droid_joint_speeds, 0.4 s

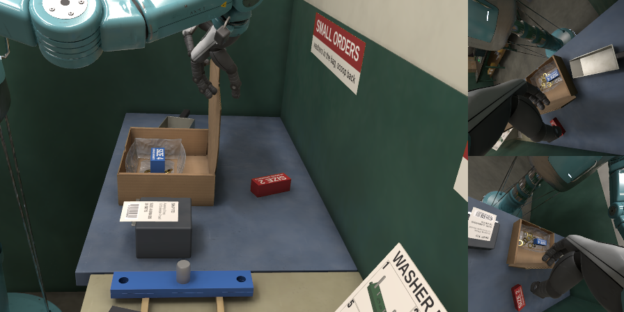R joints 74 25 -47 58 85 -98 -111, 579 -201 283, 37 5 -93, -61 76 -20, 48, tips 15 15 124, 21 78 125, 4 78 125. L joints 80 13 -53 41 81 -92 -145, 629 135 275, 55 -25 -80, 81 41 43, 49, tips 15 -15 124, 21 -78 125, 4 -79 125. Torso joints 378. Base. Camera 372 -1062 561, 24 87 -42, 97 -24 7

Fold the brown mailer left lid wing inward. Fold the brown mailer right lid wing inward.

[-0.07, -0.03, -0.02, -0.04, -0.03, 0.06, -0.04, 0.50, 0.000, 0.000, 0.000, 0.000, 0.000, 0.000, 0.000, 0.000, 0.000, -0.07, -0.01, -0.01, 0.00, -0.02, 0.07, -0.02, 0.49, 0.000, 0.000, 0.000, 0.000, 0.000, 0.000, 0.000, 0.000, 0.000, 0.000, 0.000, 0.000, 0.000]
